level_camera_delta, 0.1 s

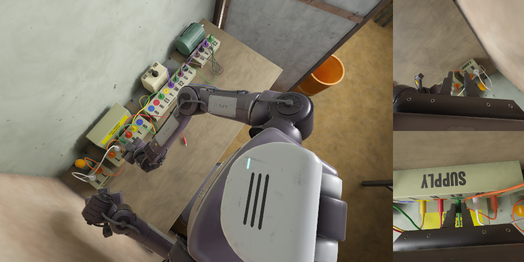R -293 1043 216, -69 50 52, -59 1 -80, 12. L -283 888 -27, -17 98 12, -97 -15 -17, 24. Base. Camera 1939, 4 97 25, 100 -5 0

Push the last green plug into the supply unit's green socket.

R503513499499499498488 L499500501500500500500 B500500500
